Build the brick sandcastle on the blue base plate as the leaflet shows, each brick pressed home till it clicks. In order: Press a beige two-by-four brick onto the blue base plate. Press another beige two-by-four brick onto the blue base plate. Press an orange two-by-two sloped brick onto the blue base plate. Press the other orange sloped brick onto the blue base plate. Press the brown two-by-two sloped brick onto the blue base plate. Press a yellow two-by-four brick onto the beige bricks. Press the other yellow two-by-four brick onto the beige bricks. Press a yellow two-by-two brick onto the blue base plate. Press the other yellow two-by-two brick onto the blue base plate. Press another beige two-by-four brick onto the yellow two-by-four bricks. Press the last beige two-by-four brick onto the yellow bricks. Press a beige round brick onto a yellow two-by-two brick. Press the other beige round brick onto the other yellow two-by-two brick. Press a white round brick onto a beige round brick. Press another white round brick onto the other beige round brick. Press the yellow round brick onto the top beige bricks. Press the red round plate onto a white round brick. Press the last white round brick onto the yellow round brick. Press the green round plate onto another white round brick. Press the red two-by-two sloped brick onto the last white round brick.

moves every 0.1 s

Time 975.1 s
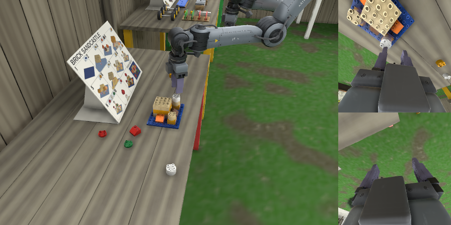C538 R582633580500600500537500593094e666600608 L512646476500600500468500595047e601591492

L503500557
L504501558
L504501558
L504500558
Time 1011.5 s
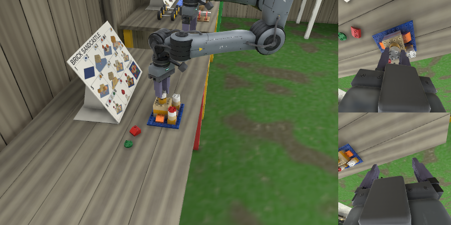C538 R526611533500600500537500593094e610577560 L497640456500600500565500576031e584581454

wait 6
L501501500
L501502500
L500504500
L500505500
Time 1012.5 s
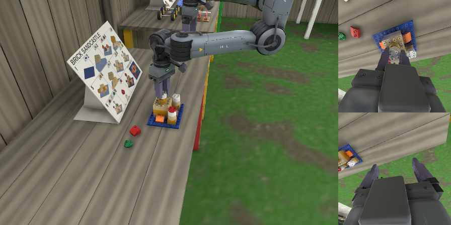C538 R526611533500600500537500593094e610577560 L497641456500600500565501576031e584581453

L501506500
L502508501
L503508501
L503507501
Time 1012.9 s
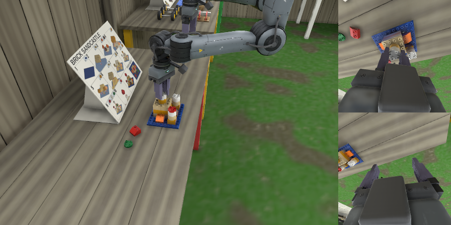C538 R526611533500600500537500593094e610577560 L497642456499600500565501576031e584581452

hold
hold
L502503501500501499510
L501501500500501499506
L500500500
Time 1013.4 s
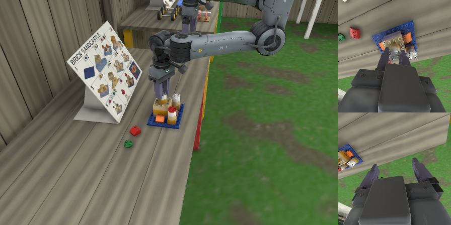C538 R526611533500600500537500593094e610577560 L497642456500600500565500576031e584581452

L500500500500500500500
hold
hold
hold
hold
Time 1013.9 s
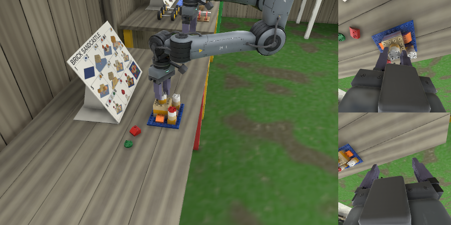C538 R526611533500600500537500593094e610577560 L497642456500600500565500576037e584581452

L500490500
L499482498500499500511
L492485490501494500500
L485492478500488500500
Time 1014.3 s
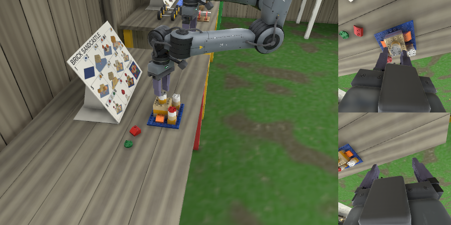C538 R526611533500600500537500593094e610577560 L495637454500600500562500578037e582581456

L475496463500480500500
L468500451500474500500
L464507445500471500500
L464516445500470500500
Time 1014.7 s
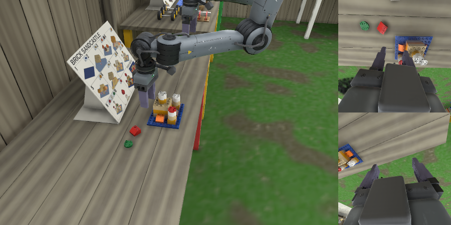C538 R526611533500600500537500593094e610577560 L482638435500600501530499596048e569579449

L466530449499472500500
L468542454499474501500
L477539463499480501500
L486528475499487501500
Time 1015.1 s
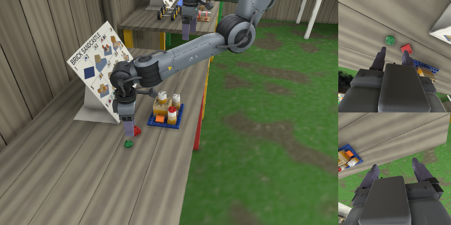C538 R526611533500600500537500593094e610577560 L469653415500600500492500600048e551571436

L493517488499493501500
L498508497
L500502500500500500500
L500501500
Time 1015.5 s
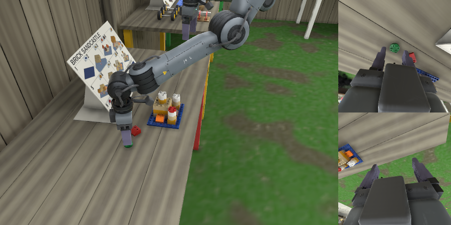C538 R526611533500600500537500593094e610577560 L467657412500600500485500599048e547568434

hold
L500500500
hold
L500503500
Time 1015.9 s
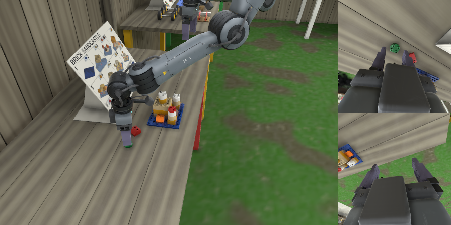C538 R526611533500600500537500593094e610577560 L467657411500600500485500599048e547568434

L500507500500499500500
L500512500
L500517501500499500460
L500514501500500500460
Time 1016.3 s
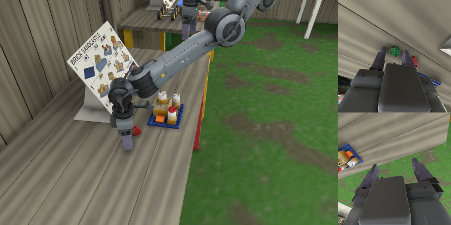C538 R526611533500600500537500593094e610577560 L467663412500600500484500599048e544566433

L500507500500500500460
L501503499500500500460
L501503500500500500490
L501503500500500500490
L501503500500500500490
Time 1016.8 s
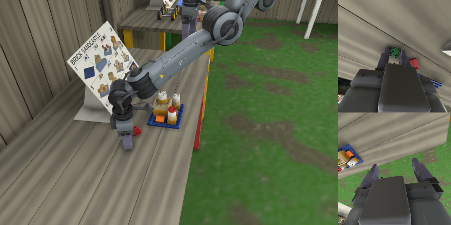C538 R526611533500600500537500593094e610577560 L466664411500600500484500599031e542564433

hold
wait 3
L501492501
L502480503
L507467509500501500500
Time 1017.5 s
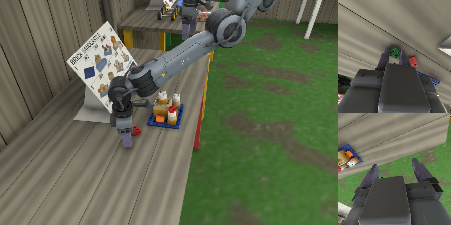C538 R526611533500600500537500593094e610577560 L467661412500600500484500599031e546567434

L514457517
L523456527500501500500
L529457535
L534466541500502499500
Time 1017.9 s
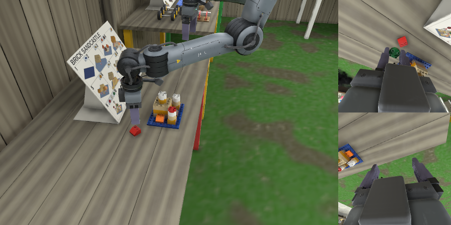C538 R526611533500600500537500593094e610577560 L476641423499600500486500599031e563577444

L536479544
L537490546500502499500
L537497546500502499500
L537501546501502499500
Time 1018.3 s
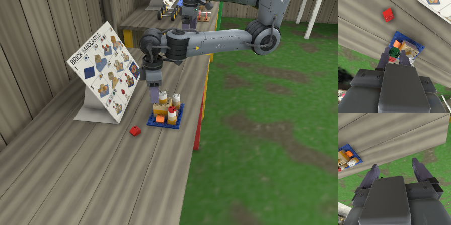C538 R526611533500600500537500593094e610577560 L490635440499600499488501599031e581581453

L536501546501502500500
L534500543
L531501538500502500500
L522508527
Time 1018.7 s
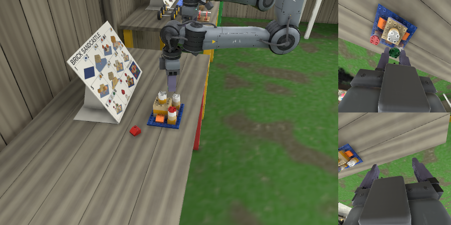C538 R526611533500600500537500593094e610577560 L507635461499600499492501600031e597580453

L512517516
L504523507
L502524502
L501518500
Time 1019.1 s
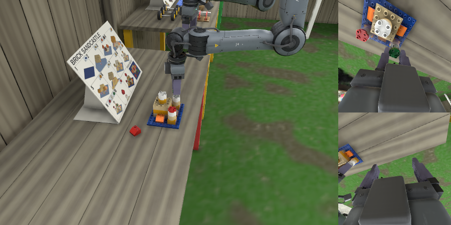C538 R526611533500600500537500593094e610577560 L511643466500600499492501600031e599580450

L500509499
hold
hold
hold
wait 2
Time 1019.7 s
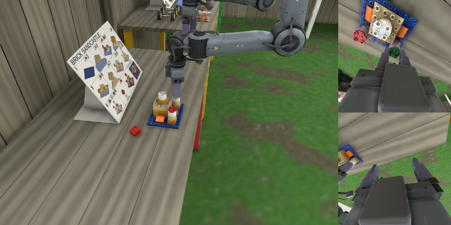C538 R526611533500600500537500593094e610577560 L511646466500600500492500600031e599580450

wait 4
L500500501
L500501501
L500502501
L500503500
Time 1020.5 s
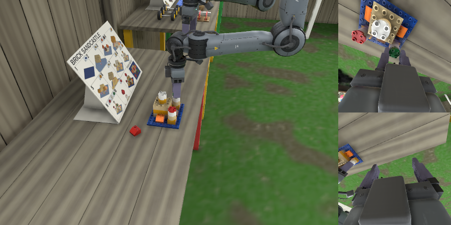C538 R526611533500600500537500593094e610577560 L511647466500600500492500600031e599580450

L501505500
L501507500
L502508500
L502508500
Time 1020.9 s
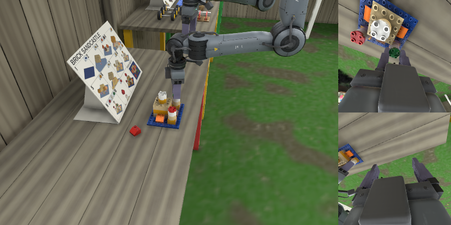C538 R526611533500600500537500593094e610577560 L511648466499600500492500600031e599580449

hold
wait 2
L501504500500500499510
L500501500500500499506
L500500500
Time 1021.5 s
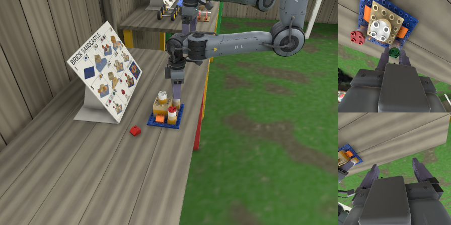C538 R526611533500600500537500593094e610577560 L511648466500600500492500600031e598580450

hold
hold
hold
hold
hold
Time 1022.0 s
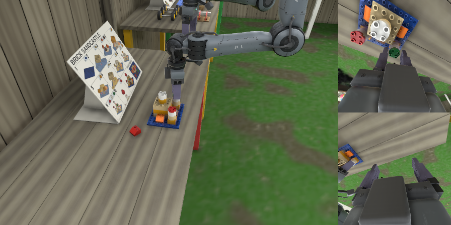C538 R526611533500600500537500593094e610577560 L511648466500600500492500600037e598580450

L500489500
L499478499500500500511
L496473497500499500500
L492474492500496500500
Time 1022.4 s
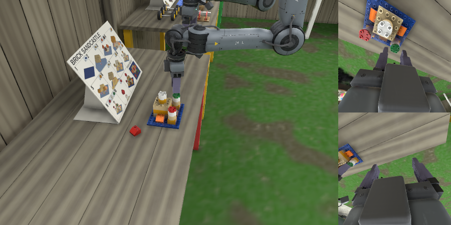C538 R526611533500600500537500593094e610577560 L509639465500600500491500600037e599580452

L481484481500490500500
L470494471500486500500
L462499464500483500500
L459501460500480500500
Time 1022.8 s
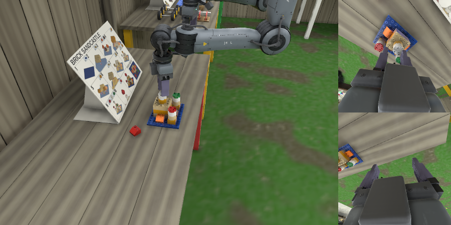C538 R526611533500600500537500593094e610577560 L496636451500600500468500595041e588581454

L459507459500479500500
L459517459499480500500
L460533461499481501500
L463544464500482501500
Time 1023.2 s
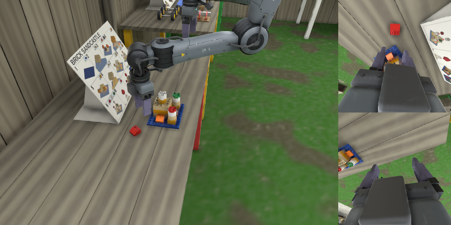C538 R526611533500600500537500593094e610577560 L477647434500600500441500580048e568578449

L474539474500487501500
L484526484499492501500
L494515493
L498507498
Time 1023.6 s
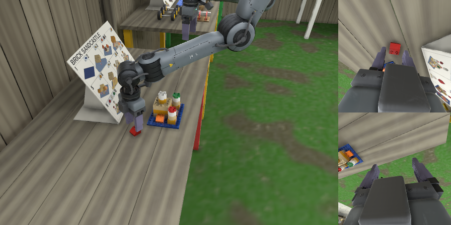C538 R526611533500600500537500593094e610577560 L471657428500600500432500574048e556574445

L500502500500500500500
hold
L500500500
hold
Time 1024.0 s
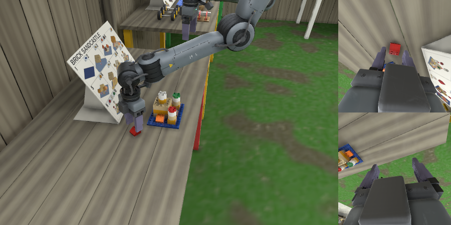C538 R526611533500600500537500593094e610577560 L471657428500600500432500573048e555574445

hold
hold
L500503501
L501506501
L501510501
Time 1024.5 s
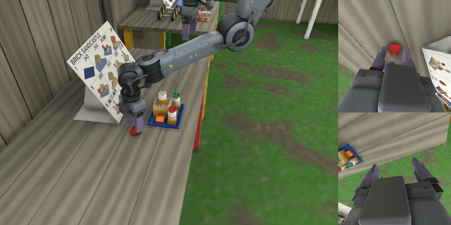C538 R526611533500600500537500593094e610577560 L471659428500600500432500574048e555574445

L500513500500500500460
L499510500500500500460
L499505500500500501460
L501503500
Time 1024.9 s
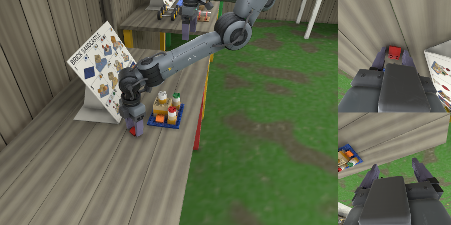C538 R526611533500600500537500593094e610577560 L471663428500600500432500573044e553573445

L501502500500500500460
L500501500500500500469
hold
hold
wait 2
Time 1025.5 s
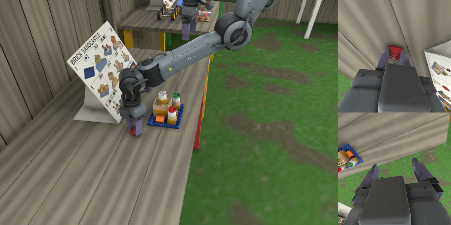C538 R526611533500600500537500593094e610577560 L471663428500600500432500573031e553573445

L503490503500505500500
L505478506500512500500
L508465509500522500500
R500500500 L511455512500532499500
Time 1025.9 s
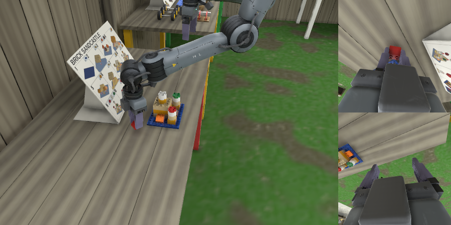C538 R526611533500600500537500593094e610577560 L473656430499600500443500582031e560576445

L513452514500537499500
L514455515500540500500
L515468516500541499500
L514482516500540499500
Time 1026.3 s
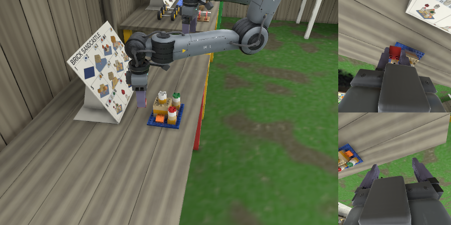C538 R526611533500600500537500593094e610577560 L480635437500600500505500600031e568578450

L514492516500541499500
L514498516500541500500
L514500516500540500500
L514500516500540500500
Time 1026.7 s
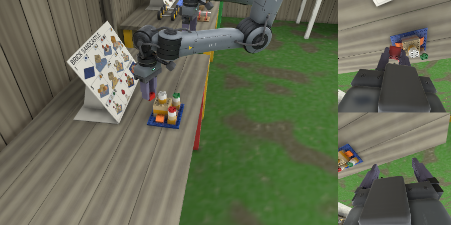C538 R526611533500600500537500593094e610577560 L485633443499600500557501582031e573579454

L514500516500540499500
L514501516500540499500e502499513
L514500516500540500500
L514500515500539500500
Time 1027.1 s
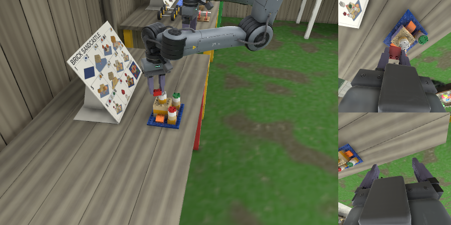C538 R526611533500600500537500593094e610577560 L491633450500600500594501533031e575579459

L513501513500534499500
L510501511500528499500
L505503507500517500500
L503507503501508500500e506501493
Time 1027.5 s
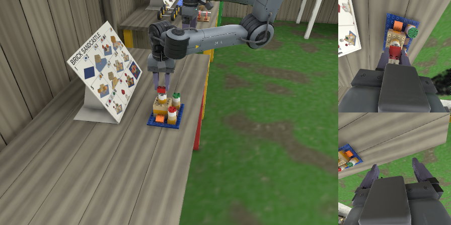C538 R526611533500600500537500593094e610577560 L497634456500600499599500484031e577579463

L501506500
L500503500
hold
hold
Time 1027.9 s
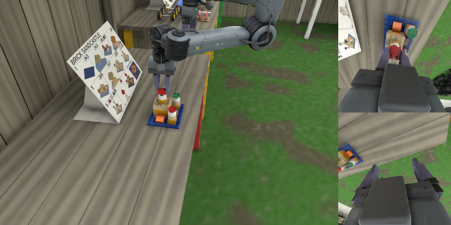C538 R526611533500600500537500593094e610577560 L497636456500600500598500482031e578580461

hold
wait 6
L499501500
hold
L499502500
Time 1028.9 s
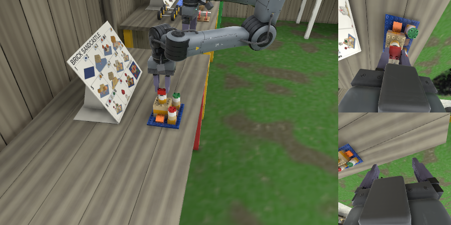C538 R526611533500600500537500593094e610577560 L497636456500600500598500482031e578580460

L500504501
L501505500
L502507500
L502508500
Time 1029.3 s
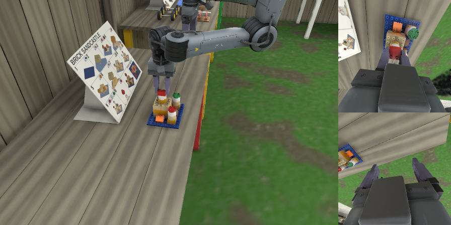C538 R526611533500600500537500593094e610577560 L497637456500600500598500482031e578580458

L503508500
hold
L503507500500500500500
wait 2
L502504500500500500510
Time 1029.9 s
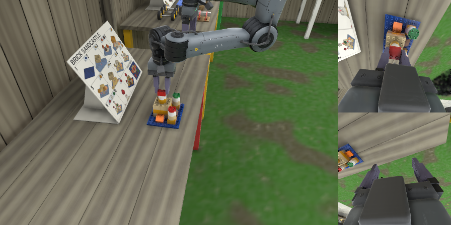C538 R526611533500600500537500593094e610577560 L497638456500600500598500482031e578580457

L501501500500500500506
L501500500
hold
hold
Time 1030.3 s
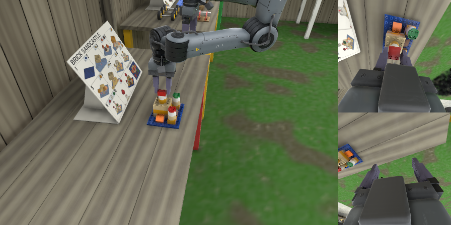C538 R526611533500600500537500593094e610577560 L497638456500600500598500481037e579580458

hold
hold
hold
L499494500
L498487499
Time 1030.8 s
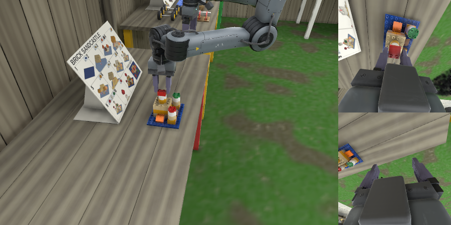C538 R526611533500600500537500593094e610577560 L497636456499600500598501481037e578580459

L496479494500503502500
L493474485499506506540
L487477470499511511540
L481484458499515515540e504504479
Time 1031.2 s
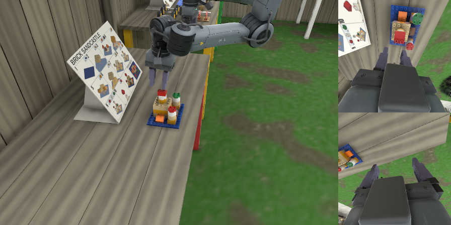C538 R526611533500600500537500593094e610577560 L492626447487599500594513469037e577579465

L476487451498518518540e507505463
L476489449498519520540e507503452
L476490451499518520539e510499442
L479492456499517518500e513495441
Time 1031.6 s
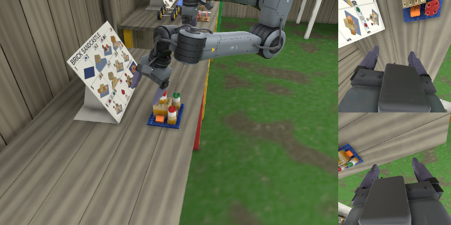C538 R526611533500600500537500593094e610577560 L481621425460591506575536445091e580580445

L485496467499513513500
L491499481500508508500
L495500492500503504500
hold
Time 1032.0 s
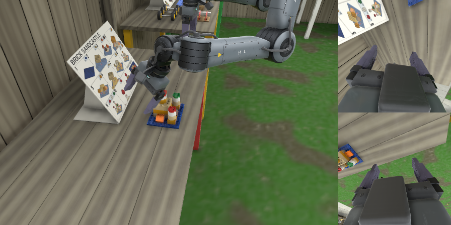C538 R526611533500600500537500593094e610577560 L477620418451587510564543437094e583578432

hold
L500500500
hold
hold
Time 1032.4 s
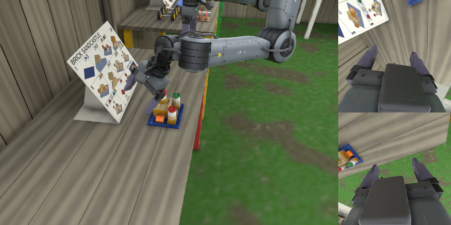C538 R526611533500600500537500593094e610577560 L477620417451587510565543437094e583578432

hold
hold
hold
hold
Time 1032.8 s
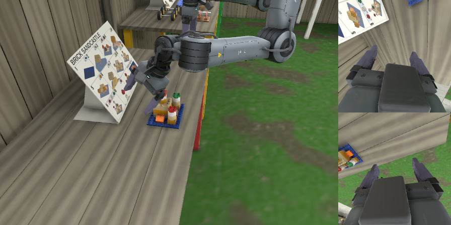C538 R526611533500600500537500593094e610577560 L477620417451587510565543437094e583578432

done
